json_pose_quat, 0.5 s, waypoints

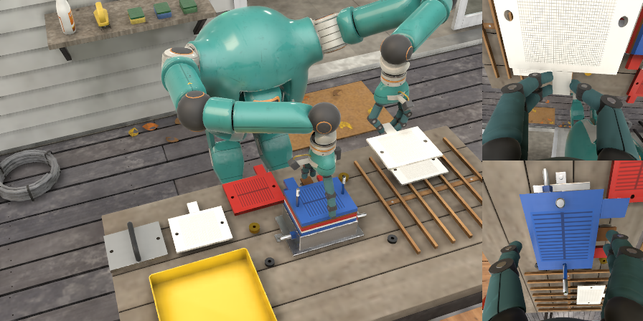R 559 -2 137, 0 0 -100, -100 0 0, 126, tips 0 -74 146, 12 73 147, -12 73 147. L 455 234 198, 3 3 -100, 0 -100 -3, 21, tips 0 18 145, 12 -20 146, -12 -20 146. Base. Camera 1437 -438 1146, -71 19 -68, 31 95 -5
{"right": {"position": [0.559, -0.002, 0.137], "rotation": [0.003, -0.706, 0.708, -0.001], "gripper": 0.126, "thumb": [0.000, -0.074, 0.146], "index": [0.012, 0.073, 0.147], "middle": [-0.012, 0.073, 0.147]}, "left": {"position": [0.455, 0.234, 0.198], "rotation": [0.014, -1.000, -0.001, -0.013], "gripper": 0.021, "thumb": [0.000, 0.018, 0.145], "index": [0.012, -0.020, 0.146], "middle": [-0.012, -0.020, 0.146]}, "base": [0.000, 0.000, 0.000]}

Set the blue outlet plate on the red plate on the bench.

{"right": {"position": [0.559, -0.003, 0.113], "gripper": 0.114, "thumb": [0.000, -0.066, 0.147], "index": [0.012, 0.065, 0.148], "middle": [-0.012, 0.065, 0.148]}, "left": {"gripper": 0.006, "thumb": [0.000, -0.014, 0.127], "index": [0.012, 0.008, 0.133], "middle": [-0.012, 0.007, 0.135]}}
